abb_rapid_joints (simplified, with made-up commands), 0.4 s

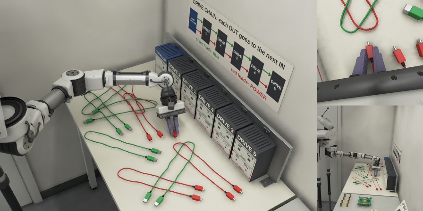R joints -51 80 88 77 -109 -80 73, 820 19 19, -4 -50 -86, -99 10 -1, 14. Torso joints 616. Base. Camera 337 -820 1053, 32 66 -68, 90 -43 1
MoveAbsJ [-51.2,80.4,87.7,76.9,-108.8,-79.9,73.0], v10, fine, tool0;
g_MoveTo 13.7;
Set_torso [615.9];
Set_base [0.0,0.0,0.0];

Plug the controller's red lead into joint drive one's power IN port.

MoveAbsJ [-52.7,83.6,86.9,79.0,-111.0,-79.5,68.5], v80, fine, tool0;
g_MoveTo 0.0;
Set_torso [613.6];
